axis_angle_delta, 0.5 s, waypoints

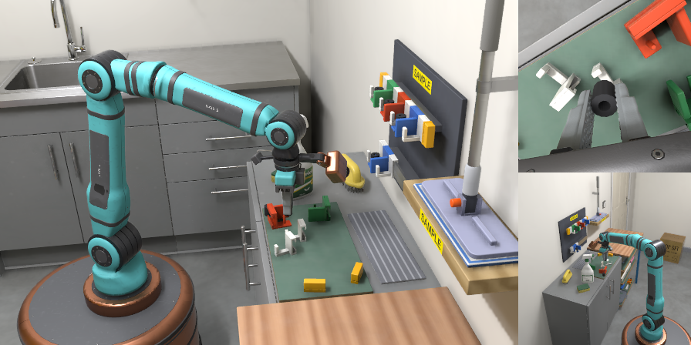R 591 -331 912, -1 -1 -100, 31 95 -1, 23. Base. Camera 385 -1684 1730, 9 88 -46, 99 -12 -5

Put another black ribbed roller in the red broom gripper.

position: -0.2 7.2 -2.2; rotation: 0.01 -0.01 1.00 23.5; gripper: 0.0
base: 0.0 0.0 0.0
